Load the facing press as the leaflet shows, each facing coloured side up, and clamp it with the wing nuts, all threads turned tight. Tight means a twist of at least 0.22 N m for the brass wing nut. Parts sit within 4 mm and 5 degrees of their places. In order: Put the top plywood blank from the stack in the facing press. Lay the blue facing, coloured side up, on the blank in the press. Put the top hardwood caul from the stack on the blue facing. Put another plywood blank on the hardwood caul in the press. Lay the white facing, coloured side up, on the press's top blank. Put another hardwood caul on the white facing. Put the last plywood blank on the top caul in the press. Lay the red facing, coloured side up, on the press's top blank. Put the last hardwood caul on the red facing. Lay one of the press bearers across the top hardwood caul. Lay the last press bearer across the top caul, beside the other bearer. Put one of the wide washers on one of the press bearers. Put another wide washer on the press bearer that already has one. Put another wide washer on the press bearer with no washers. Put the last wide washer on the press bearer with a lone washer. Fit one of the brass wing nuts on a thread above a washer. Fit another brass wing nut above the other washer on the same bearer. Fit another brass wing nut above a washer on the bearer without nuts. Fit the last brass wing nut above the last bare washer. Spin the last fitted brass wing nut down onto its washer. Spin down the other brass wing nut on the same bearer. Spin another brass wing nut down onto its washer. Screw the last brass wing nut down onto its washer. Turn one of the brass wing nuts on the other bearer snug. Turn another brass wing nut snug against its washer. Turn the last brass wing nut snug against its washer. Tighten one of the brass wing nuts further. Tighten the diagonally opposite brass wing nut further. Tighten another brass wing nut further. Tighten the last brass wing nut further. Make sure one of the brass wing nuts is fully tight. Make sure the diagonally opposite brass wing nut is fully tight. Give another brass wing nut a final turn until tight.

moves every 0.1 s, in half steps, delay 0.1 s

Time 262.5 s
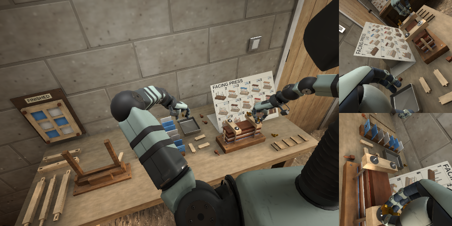C537 R594654422501600500417501556008t512526605i521546606m505547605r492536547e650577355 L495644422500600500419500442041t513488605i520434605m505434605r492466555e461565345

hold
hold
hold
R501502498
R501506498500508500500t503511497i498493497
R501506498500544500500
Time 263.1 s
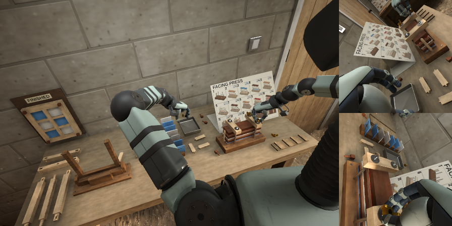C537 R594655422501600500417500556008t512526605i521546606m505547605r492536547e650577355 L495644422500600500419500442041t513488605i520434605m505434605r492466555e461565345

R501502498500582500500
R501498498500602500500e482490509
R501500498500608500500
R504500499500608500500t504513496i498492497m499493497
R504500499500608500500t504514496i497491497
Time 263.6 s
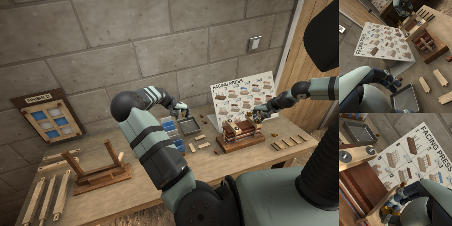C537 R594656422501600499472501596008t512527605i521546605m506548605r492536547e646575356 L495644422500600500419500442041t513488605i520434605m505434605r492466555e461565345

R503500497502608500500t504513496i497492497
R503500497502602500500t504511497i498493498m500495498
R503500497500566502500t504512496i499492497e419498522
R503498495500526502500i499493497
Rt504513496i498493497m500494498
